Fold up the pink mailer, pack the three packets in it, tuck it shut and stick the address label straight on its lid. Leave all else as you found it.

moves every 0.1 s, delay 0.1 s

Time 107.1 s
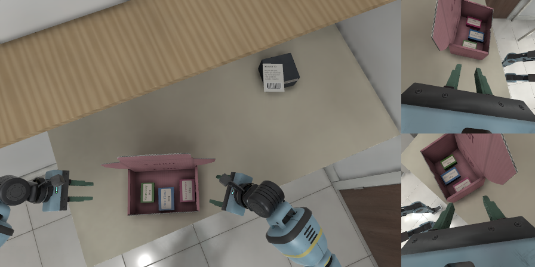C577 R518727259445583512524501597065e589692188 L419724258564577502504499400032e360666184

R522492527501478500500 L499499527e526504520
R513491531501485500481 L499499523e524504516
R504494530 L499502519
R497495528 L500501516
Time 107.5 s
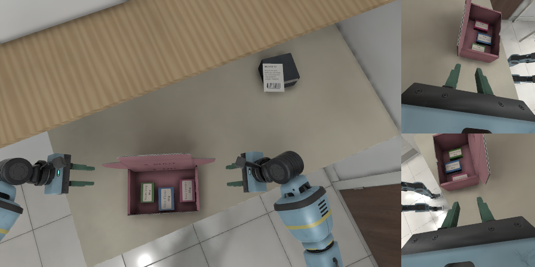C577 R527723270442581498496500600036e580686197 L419724269564577502504499400035e371667193

R496496529500500499500 L500500515
R497497524 L500500512
R498499513 L500500506
hold
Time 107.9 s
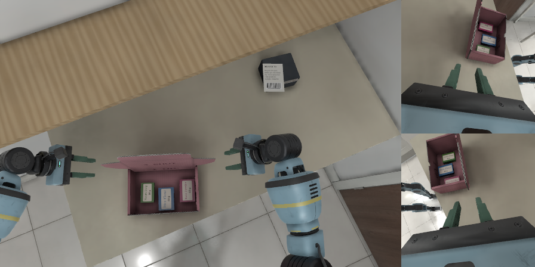C577 R525721281442582497495500600036e563678206 L419724275564577502504500400035e382670198

hold
L500500500
hold
hold
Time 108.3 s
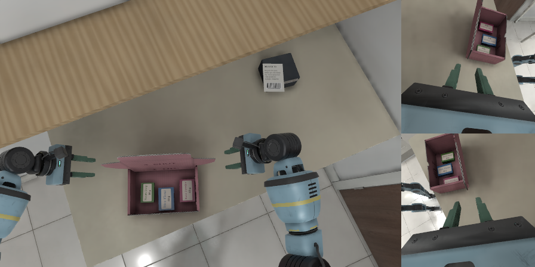C577 R526721281443582497496500600036e563678206 L419724275564577503504500400035e382670198

hold
hold
L500499499
hold
hold
